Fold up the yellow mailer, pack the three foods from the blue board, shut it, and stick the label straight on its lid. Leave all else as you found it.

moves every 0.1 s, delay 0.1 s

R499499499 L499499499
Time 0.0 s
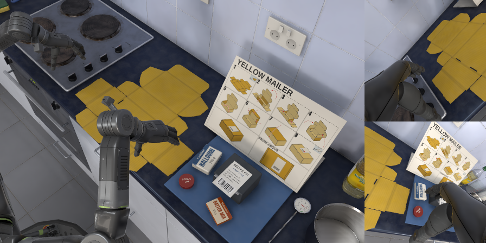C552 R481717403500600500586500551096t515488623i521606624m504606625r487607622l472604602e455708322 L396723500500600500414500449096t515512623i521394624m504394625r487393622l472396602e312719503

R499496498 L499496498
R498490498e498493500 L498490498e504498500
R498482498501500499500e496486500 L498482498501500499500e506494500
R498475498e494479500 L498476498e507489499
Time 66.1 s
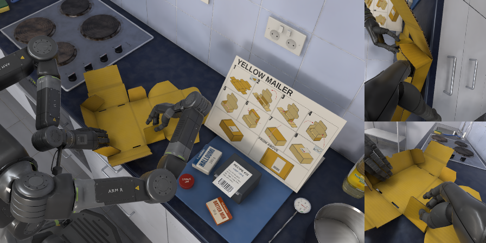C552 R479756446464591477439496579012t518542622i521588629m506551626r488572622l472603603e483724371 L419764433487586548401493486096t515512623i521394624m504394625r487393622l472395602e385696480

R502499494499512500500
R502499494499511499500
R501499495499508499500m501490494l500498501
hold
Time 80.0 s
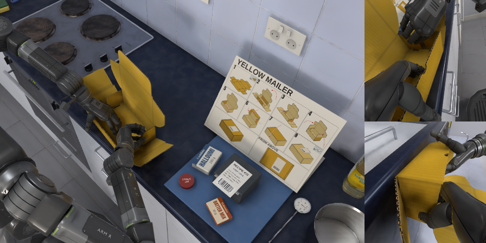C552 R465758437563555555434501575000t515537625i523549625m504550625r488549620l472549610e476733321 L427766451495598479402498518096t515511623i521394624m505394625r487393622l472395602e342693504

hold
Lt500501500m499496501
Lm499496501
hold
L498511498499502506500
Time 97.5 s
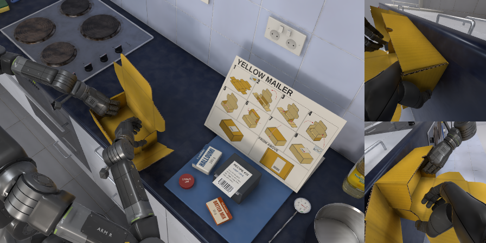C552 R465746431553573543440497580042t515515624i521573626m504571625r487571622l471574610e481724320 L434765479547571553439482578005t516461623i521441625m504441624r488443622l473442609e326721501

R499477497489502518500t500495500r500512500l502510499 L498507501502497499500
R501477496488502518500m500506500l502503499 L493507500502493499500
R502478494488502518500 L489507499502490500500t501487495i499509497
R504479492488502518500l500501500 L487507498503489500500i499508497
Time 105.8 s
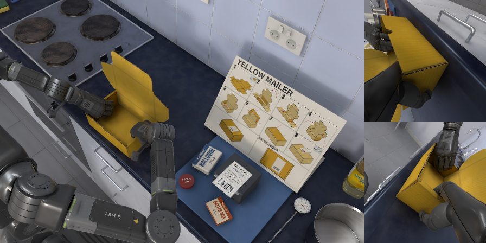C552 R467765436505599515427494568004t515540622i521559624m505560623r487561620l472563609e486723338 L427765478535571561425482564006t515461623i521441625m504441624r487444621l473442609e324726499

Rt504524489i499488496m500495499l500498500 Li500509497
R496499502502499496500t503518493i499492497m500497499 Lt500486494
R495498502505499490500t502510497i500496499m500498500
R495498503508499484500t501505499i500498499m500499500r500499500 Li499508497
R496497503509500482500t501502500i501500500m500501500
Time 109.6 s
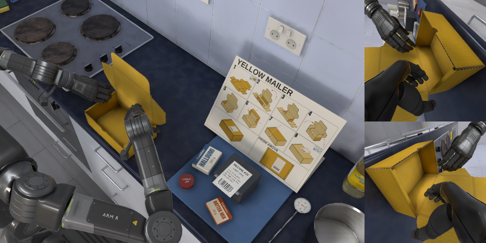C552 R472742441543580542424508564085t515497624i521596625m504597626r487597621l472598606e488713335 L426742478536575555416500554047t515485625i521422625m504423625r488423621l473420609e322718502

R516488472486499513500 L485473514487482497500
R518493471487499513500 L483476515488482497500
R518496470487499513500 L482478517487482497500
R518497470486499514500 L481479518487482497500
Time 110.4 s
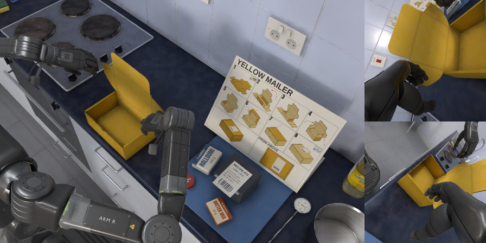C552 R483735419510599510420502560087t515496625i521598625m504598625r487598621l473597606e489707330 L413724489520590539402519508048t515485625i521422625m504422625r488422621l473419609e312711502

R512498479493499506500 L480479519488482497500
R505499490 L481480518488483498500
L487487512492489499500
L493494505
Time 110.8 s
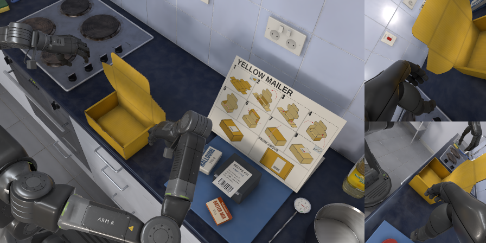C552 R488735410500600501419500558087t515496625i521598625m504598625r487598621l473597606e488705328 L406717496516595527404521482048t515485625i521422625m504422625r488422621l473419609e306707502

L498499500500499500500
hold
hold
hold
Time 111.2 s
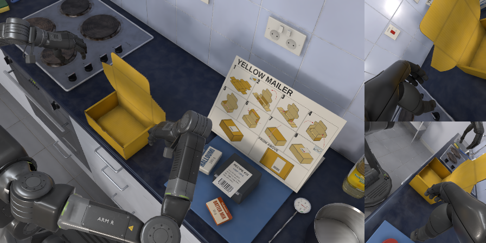C552 R488735410500600500419500558087t515496625i521598625m504598625r487598621l473597606e489705328 L404715497515596525405521477048t515485625i521422625m504422625r488422621l473419609e306706501

hold
L500500500
R499500499
hold
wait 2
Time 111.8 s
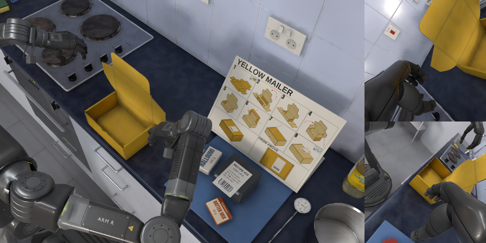C552 R488735410500600500419500558087t515496625i521598625m504598625r487598621l473597606e488705328 L405716497515596525405521477048t515485625i521422625m504422625r488422621l473419609e306706502

L499499500
B499493501
B498482502
B497469504
R504500495 B496457505
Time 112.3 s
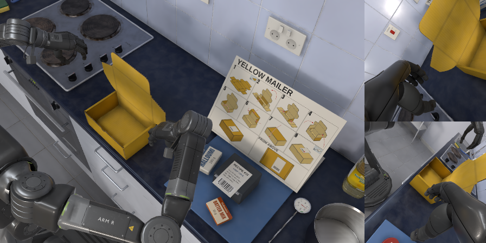C552 R489735409501600500419501558087t515496625i521598625m504598625r487598621l473597606e491705326 L405716496515596525405521476048t515485625i521422625m504422625r488422621l473419609e307706499

B495448506
B494443506
B494442506
B494443507
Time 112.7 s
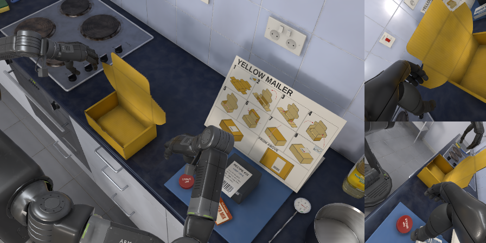C552 R504735395500600500418500557087t515496625i521598625m504598625r487598621l473597606e505705313 L419716480514596526405521475048t515485625i521422625m504422625r488422621l473419609e320706484

B495448506
B496456505
B497466504
B498478503
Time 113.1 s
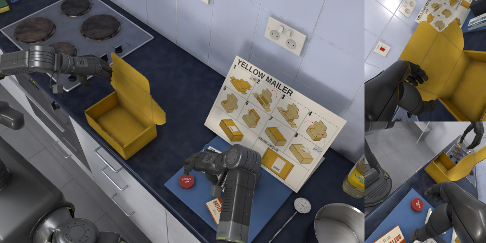C552 R519735381500600501417500556087t515496625i521598625m504598625r487598621l473597606e522705300 L432715465514596526406521473048t515485625i521422625m504422625r488422621l473419609e333706467

hold
hold
hold
hold
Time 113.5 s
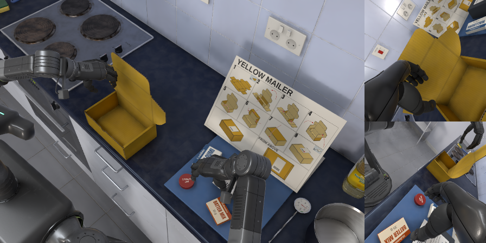C552 R522735378500600500417500555087t515496625i521598625m504598625r487598621l473597606e526705297 L435716462514596526406521473048t515485625i521422625m504422625r488422621l473419609e335706462

hold
hold
hold
hold
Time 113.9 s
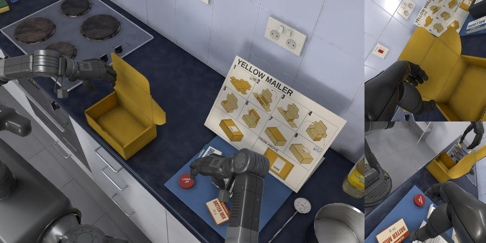C552 R522735379500600500417500555087t515496625i521598625m504598625r487598621l473597606e526705297 L435716462514596526406521473048t515485625i521422625m504422625r488422621l473419609e336706463

hold
hold
hold
R482500514
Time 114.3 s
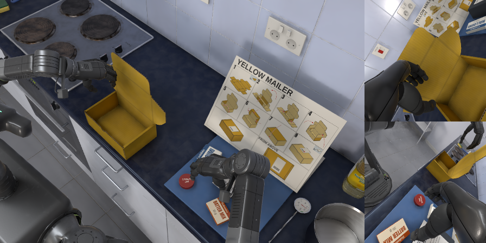C552 R522735379500600500417500555087t515496625i521598625m504598625r487598621l473597606e526705297 L435716462514596526406521473048t515485625i521422625m504422625r488422621l473419609e336706463

R464500529
R452501540
R451500542
R452501541e502505539
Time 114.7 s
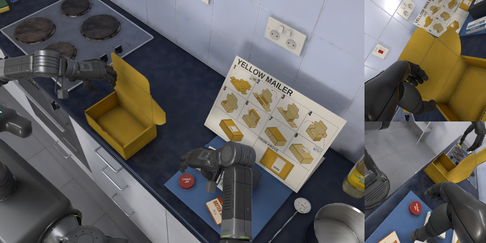C552 R512736387500600500416500555087t515496625i521598625m504598625r487598621l473597606e527708304 L435716462514596526406521473048t515485625i521422625m504422625r488422621l473419609e336706463

R455500541
R471500542
R492500543
R522501535
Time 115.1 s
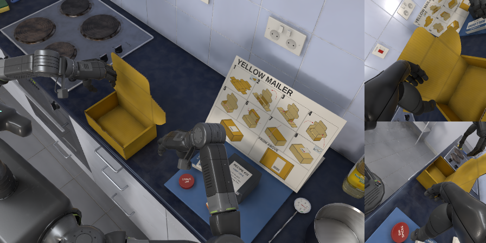C552 R496736404501600500416501555087t515496625i521598625m504598625r487598621l473597606e527709321 L435716462514596526406521473048t515485625i521422625m504422625r488422621l473419609e336706463

R544500525
R558500516501501500500
R557503513
R548517510
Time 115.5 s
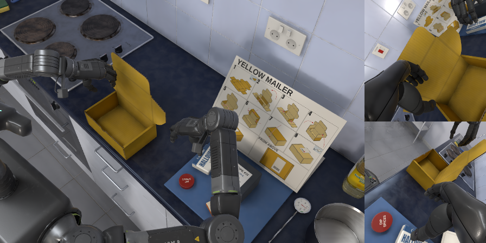C552 R509737415500600500417500555087t515496625i521598625m504598625r487598621l473597606e525709331 L435716462514596526406521473048t515485625i521422625m504422625r488422621l473419609e336706463

R535529508
R519526504
R507511501500500499500
hold
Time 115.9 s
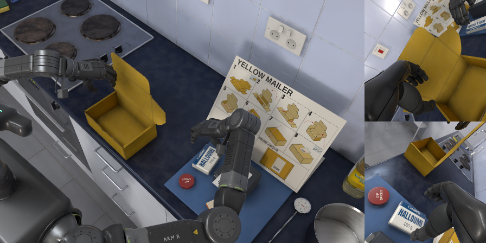C552 R524745419500600500417500556087t515496625i521598625m504598625r487598621l473597606e524711337 L435716462514596526406521473048t515485625i521422625m504422625r488422621l473419609e336706463

hold
hold
hold
R501515499e500503498 L488499512500502500500
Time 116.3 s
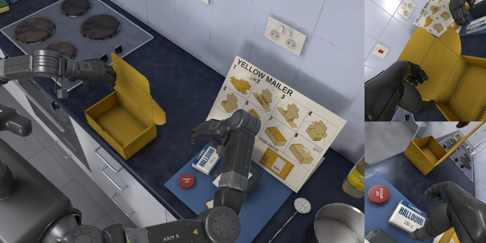C552 R524746419500600500417500556087t515496625i521598625m504598625r487598621l473597606e524711337 L435716462514596526406521473048t515485625i521422625m504422625r488422621l473419609e336706463

R502531498 L477499525500503500500
R501543497 L468499535500504500500
R499541498t500502500i500497500m500498500r500497500l500497501 L467499535500504500500
R499530499t500504500i500495500m500495500r500495500 L467499535500504500500
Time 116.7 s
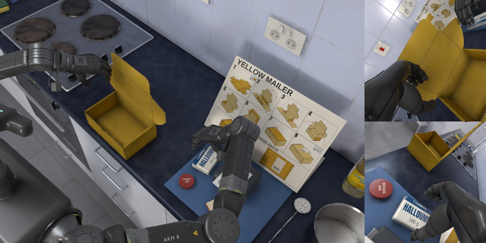C552 R525755418500600500417500556087t515496625i521598625m504598625r487598621l473597606e523714336 L428716470514596525405521476048t515485625i521422625m504422625r488422621l473419609e326705459

R500518499t500504500i500495500r500495500l500496502 L468498535500504500500
R501507500t500504500i500495500m500495500r500495500l499494501 L469498535500505500500
Rt500504500i500495500m500495500r500494500l499495501 L471499532500504500500
R500499499t500504500i500495500m500495500r500495500l500494500 L481499521500503500500
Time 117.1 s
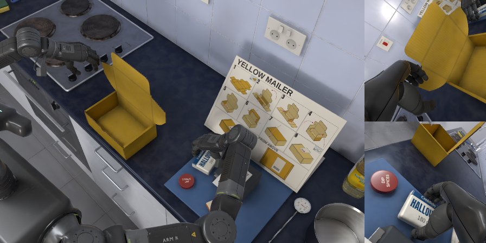C552 R525764419500600500417500556077t515500625i521592625m504593625r487592621l473590609e522718336 L416716484516596524404521482048t515485625i521422625m504422625r488422621l473419609e314702453

Rt500504500i500495500m500495500r500495500l500495500
Rt500504500i500495500m500495500r500495500l500495500 L499498500
Rt500499500i500495500m500495500r500495500l500495500
Ri500499500m500495500r501500500l500501500
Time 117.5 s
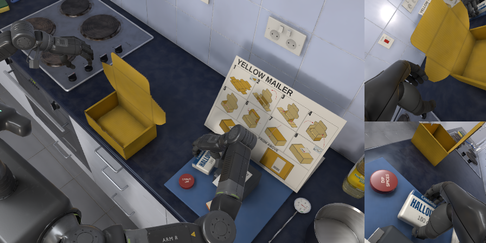C552 R525764419500600500417500556068t515504625i521586625m504587625r487586621l473583609e522718336 L411716490517596524403521484048t515485625i521422625m504422625r488422621l473419609e312701451

Rt500503500i500499500m500500499r501500500l500501500
Rt500512500i500496500m500500499r500499500
R501499497t500519500i500493500m500498500l500499500 L501498497
Rt500520500i500491500m500496500r500498500
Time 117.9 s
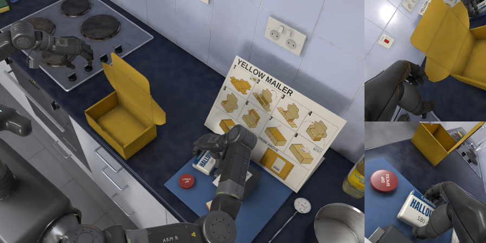C552 R525764419500600500417500556067t516504624i521585625m504586625r488585621l473583609e522718336 L411716489516596524403521484048t515485625i521422625m504422625r488422621l473419609e312701451

Rt500519499i500490500m500494500r500497500l500498500
hold
Ri500489499
hold
R500495498
R500490498
R500475499
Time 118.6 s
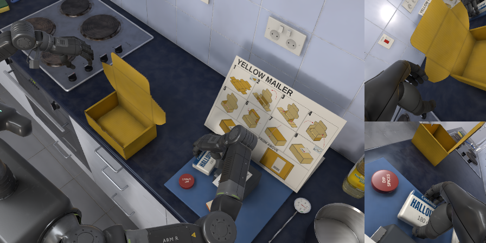C552 R525764418500600500417500556065t515505625i521585625m504585625r487585622l473582609e522718335 L411715489516596524403521484048t515485625i521422625m504422625r488422621l473419609e312701451

R500456500
R496442499500501500500e506475500
R490439496500504500500e507474495
R475450492500507500500e507482486
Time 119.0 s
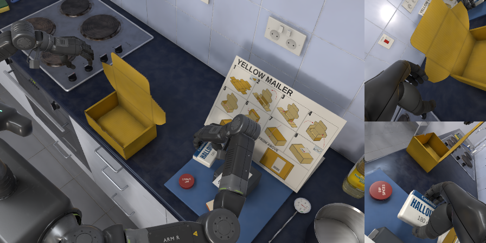C552 R524748418500600500417500556065t515505625i521584625m504585625r487585622l473582609e524713335 L412715489516596524403521484048t515485625i521422625m504422625r488422621l473419609e312701451

R459469488500508501500e506494478
R446487485500508501500 L500499498
R441496484500508501500
R440499487500509500500
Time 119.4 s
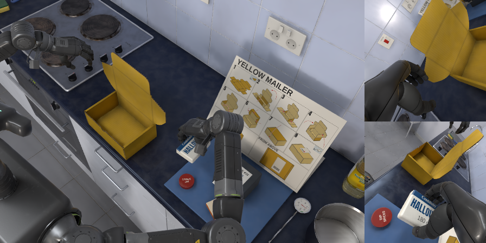C552 R508737414500600500424500565065t515505625i521584625m504585625r487585622l473582609e526709328 L411716489516596524403520484048t515485625i521422625m504422625r488422621l473419609e312701451

R439501492500509501500
R441501503500508501500
R445502519500508501500
R450502533501508501500e491501541
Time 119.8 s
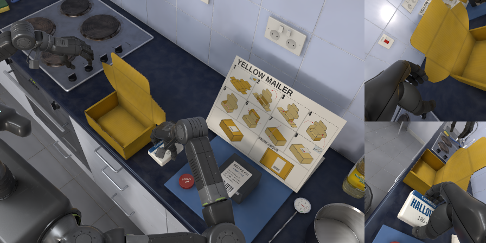C552 R486738413500600500432501573065t515505625i521584625m504585625r487585622l473582609e526711326 L411715489516596524403521484048t515485625i521422625m504422625r488422621l473419609e312701451

R453502541501508501500e488498548
R456501543501508500500e484498551
R457502544500509500500e479500553
R458502543500509500500e475499552
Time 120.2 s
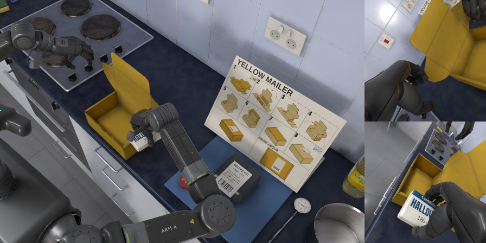C552 R468739429500600500440500580065t515505625i521584625m504585625r487585622l473582609e522711343 L411716489516596524403520484048t515485625i521422625m504422625r488422621l473419609e312701451

R458502543501509500500
R458502543501508500500
R458502544501508500500
R458502544501508500500
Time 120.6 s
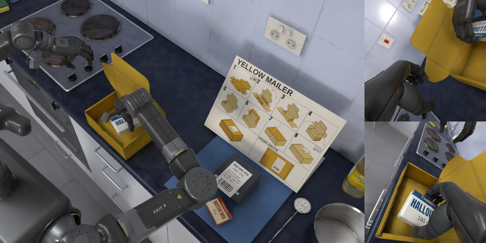C552 R451741446500600499449501586065t515505625i521584625m504585625r487585622l473582609e511710362 L411715489516596524403520484048t515485625i521422625m504422625r488422621l473419609e312701451

R458502543501509500500
R467501534501507500500
R482500518
hold
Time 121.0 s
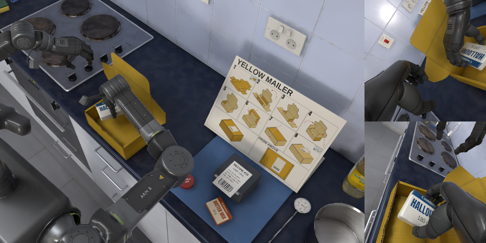C552 R437742461500600499458500591065t515505625i521584625m504585625r487585622l473582609e496709378 L411716489517596524403521484048t515485625i521422625m504422625r488422621l473419609e312701451

R502498499
hold
R501500499
R500512499
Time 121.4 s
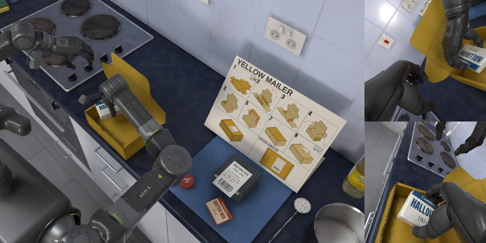C552 R437742462500600500458500591065t515505625i521584625m504585625r487585622l473582609e495709379 L412715489516596524403521484048t515485625i521422625m504422625r488422621l473419609e312701451

R500526499e499511498
R501535498
R501536498
R500535498
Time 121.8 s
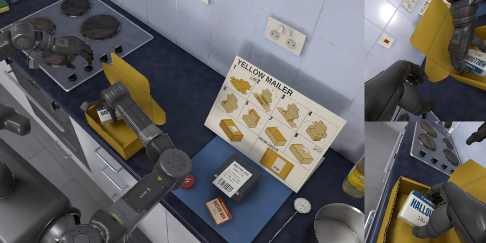C552 R437752462500600500458500591065t515505625i521584625m504585625r487585622l473582609e495713378 L411716489516596524403521484048t515485625i521422625m504422625r488422621l473419609e312701451

R500534498
R500525499
R500516499t499514500i499493500m500497500r501498500
R500506499t500505500i500498500m500499500r500499500
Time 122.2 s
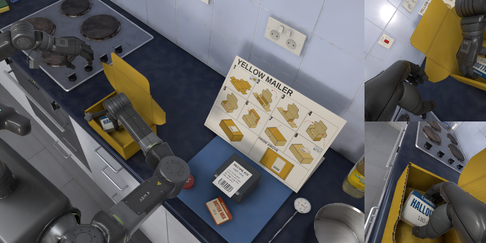C552 R437765462500600500458500591065t515505625i521584625m504585625r487585622l473582609e494720377 L411715489517596524403521484048t515485625i521422625m504422625r488422621l473419609e312701451

R500502498t500499500i500501500m500501500r500501500l500501500
Rt500499500i500501500m500501500r500501500l500502500
Rt500498500i500502500m500502500r500502500
Rt500498500i500502500m500503500r500503500l500503500
Rt500495500i500507500m500507500r500508500l500506500
Rt500497500i500507500l500511498
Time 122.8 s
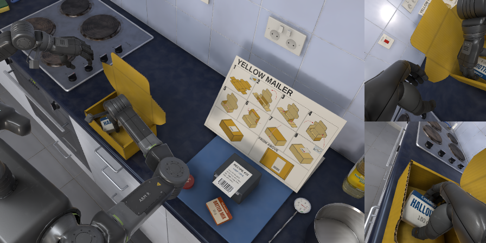C552 R437766462500600500458500591071t515502624i521587625m504588626r488588622l473584609e493721376 L411715489516596524403521484048t515485625i521422625m504422625r488422621l473419609e312701451

Rt500499500i500505500l500509498
hold
hold
hold
R500477499
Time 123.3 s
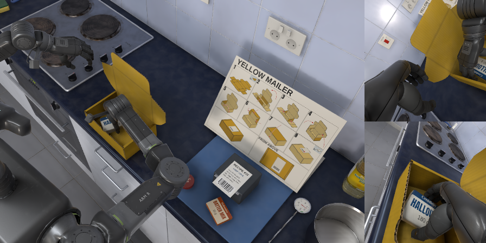C552 R437766462500600500458500591079t515499624i521594625m504594626r488594622l472595607e493721376 L411715489516596524403521484048t515485625i521422625m504422625r488422621l473419609e312701451

R500455498t500503500i500497500m500498500r500497500l500498501
R501438498t500504500i500498500m500499499e505465509
R504440494500501500500t500510501i500495501m500498500
R515450483500506501500t500502500i500499500
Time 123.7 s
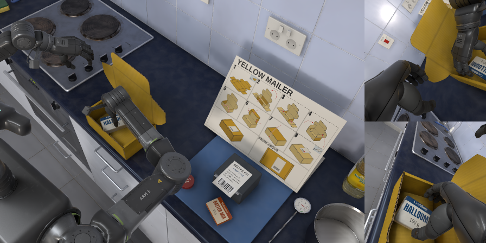C552 R437753462500600500458500591075t515502624i521592625m504592625r488592622l473594608e495715378 L411715489517596524403521484048t515485625i521422625m504422625r488422621l473419609e312701451

R528464469500511502500t500499500m500499500
R539480459500517502500
R543490454501520503500
R544498453501521503500
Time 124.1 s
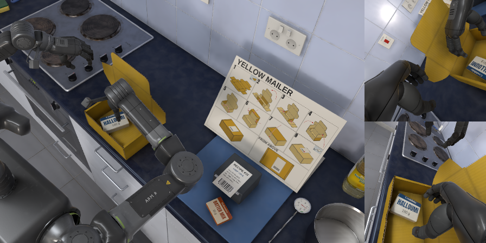C552 R445738453498600501470498595072t515504625i521591625m504591625r488592622l473593608e505708371 L411716489517596524403521484048t515485625i521422625m504422625r488422621l473419609e312701451

R544499453500521503500e532503454
R543499454500521503500e529501452
R543499454500521503500e525501451
R543500453500521503500e522502448
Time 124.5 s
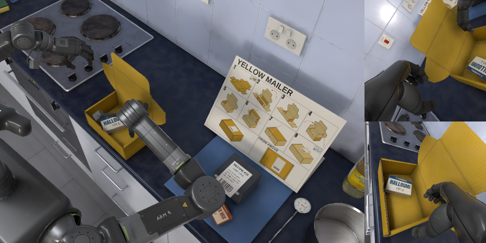C552 R462737435495600504498496600073t515503625i521591625m504591625r488592622l473593608e518710353 L411715489517596524403521484048t515485625i521422625m504422625r488422621l473419609e312701451

R544500453500521503500e519500446
R545499453500522502500
R545499454500522502500
R545499454501521503500
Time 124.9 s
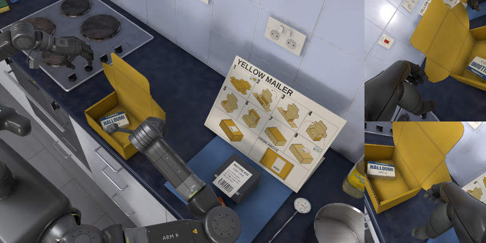C552 R478737418493600506526496597073t515503625i521591625m504591625r488592622l473593608e525710332 L411715489517596524403521484048t515485625i521422625m504422625r488422621l473419609e312701451

R546500455501521503500
R547500456501521503500
R547500458500521503500
R547500458500521503500
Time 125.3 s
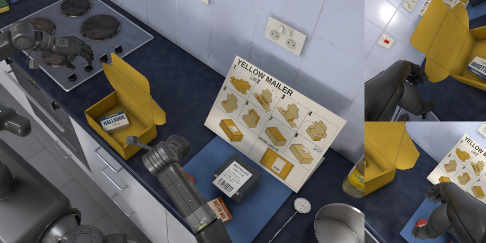C552 R495737401491599510552496585073t515503625i521591625m504591625r488592622l473593608e527708309 L411715489517596524403521484048t515485625i521422625m504422625r488422621l473419609e312701451

R547499458500521503500
R547499458500521502500
R547499459501521502500
R547501459501521502500
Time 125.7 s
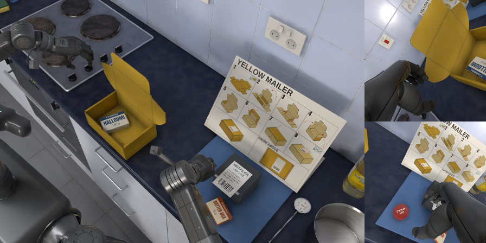C552 R513737385491599513574498568073t515503625i521591625m504591625r488592622l473593608e523703287 L411715489517596524403521484048t515485625i521422625m504422625r488422621l473419609e312701451

R544505461501520503500
R538518467500516502500
R528529476500511501500
R515526487
